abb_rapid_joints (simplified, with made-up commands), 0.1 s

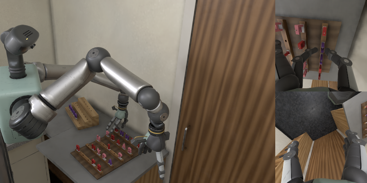R joints 128 -11 112 97 72 35 95, 501 -453 1297, 0 0 -100, 0 100 0, 126, tips 0 -75 145, 23 74 147, 0 74 147, -23 74 147. L joints 80 21 -110 45 -69 12 -43, 637 268 957, -7 -1 -100, 94 34 -7, 17, tips 0 18 145, 23 -102 129, 0 -17 146, -23 -103 129. Torso joints 932. Base. Camera 101 -1130 2006, 38 81 -45, 92 -40 5
T_ROB_R: MoveAbsJ [128.0,-10.9,111.8,97.4,71.5,35.0,95.0], v10, fine, tool0;
T_ROB_R: g_MoveTo 126.1;
T_ROB_R: Set_thumb [0.0,-75.3,145.1];
T_ROB_R: Set_index [23.0,73.6,146.7];
T_ROB_R: Set_middle [0.0,73.6,146.7];
T_ROB_R: Set_ring [-23.0,73.6,146.7];
T_ROB_L: MoveAbsJ [79.6,21.4,-109.7,45.4,-69.2,11.5,-42.9], v10, fine, tool0;
T_ROB_L: g_MoveTo 17.4;
T_ROB_L: Set_thumb [0.0,18.5,144.9];
T_ROB_L: Set_index [23.0,-102.2,129.2];
T_ROB_L: Set_middle [0.0,-16.6,146.3];
T_ROB_L: Set_ring [-23.0,-102.9,129.0];
Set_torso [931.6];
Set_base [0.0,0.0,0.0];

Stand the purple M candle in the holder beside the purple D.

T_ROB_R: MoveAbsJ [128.0,-10.8,111.8,97.3,71.5,35.0,95.0], v10, fine, tool0;
T_ROB_L: Set_thumb [0.0,18.0,144.9];
T_ROB_L: Set_index [23.0,-101.8,129.6];
T_ROB_L: Set_middle [0.0,-17.2,146.0];
T_ROB_L: Set_ring [-23.0,-102.8,129.1];
Set_base [0.2,0.2,0.0];
